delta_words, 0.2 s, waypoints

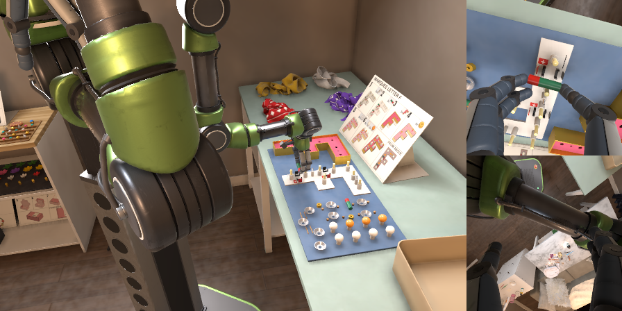R -219 137 430, 0 100 0, 89 0 -45, 126, tips 0 -75 146, 12 74 147, -12 74 147. L 184 854 1161, 1 100 -3, -24 3 97, 42, tips 0 30 145, 12 -32 147, -12 -25 146. Base. Camera 1736, -5 56 83, 100 9 0

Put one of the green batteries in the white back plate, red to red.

R right 0 tipaway 0 L left 1 down 1 away 9 ccw 4 close 14t500498500i500505499m500498500 B500500500
